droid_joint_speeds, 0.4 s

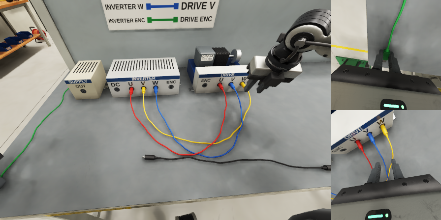R joints 115 79 -110 116 -102 81 -121, 430 -383 106, 32 -13 -94, -36 -93 0, 31. L joints 94 85 -104 116 -90 91 -157, 305 393 14, -20 3 -98, -15 -99 0, 16. Torso joints 374. Base. Head -11 46. Camera 119 -16 388, 68 -13 -72, -19 -98 0

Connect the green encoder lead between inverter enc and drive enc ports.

[0.00, 0.01, 0.00, 0.00, 0.00, 0.00, -0.01, 0.72, 0.08, 0.00, 0.10, 0.03, 0.09, 0.19, 0.04, 1.00, 0.000, 0.000, 0.000, 0.000, 0.00, 0.00]
